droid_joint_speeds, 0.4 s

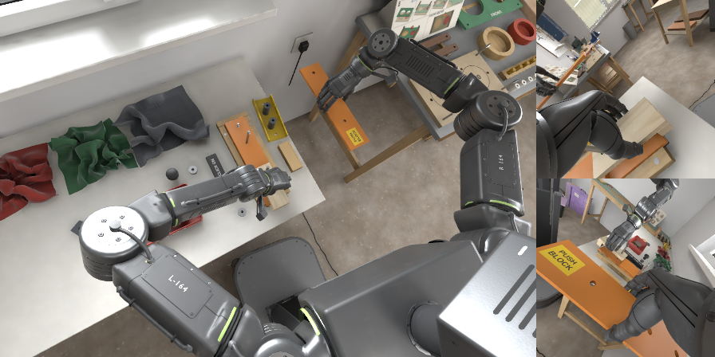R joints 87 43 -98 68 130 -77 -82, 545 -217 156, -9 -2 -100, -18 98 0, 64, tips 13 0 105, 18 77 106, 3 77 105, -10 76 103, -23 74 92. L joints 88 39 -119 119 75 -27 -3, 374 29 66, -1 -1 -100, -8 100 -1, 48, tips 12 -9 105, 18 -69 105, 3 -70 105, -10 -69 102, -23 -64 92. Torso joints 791. Base. Camera 244 231 866, 20 -23 -95, -36 -92 15

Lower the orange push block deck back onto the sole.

[0.00, 0.00, 0.00, 0.00, 0.00, 0.00, 0.00, 0.39, 0.000, 0.000, 0.000, 0.000, 0.000, 0.000, 0.000, 0.000, 0.000, 0.000, 0.000, 0.000, 0.000, 0.000, 0.000, -0.12, -0.04, -0.01, -0.10, -0.09, 0.05, -0.01, 0.59, 0.000, 0.000, 0.000, 0.000, 0.000, 0.000, 0.000, 0.000, 0.000, 0.000, 0.000, 0.000, 0.000, 0.000, 0.000, 0.000, 0.000, 0.000, 0.000]
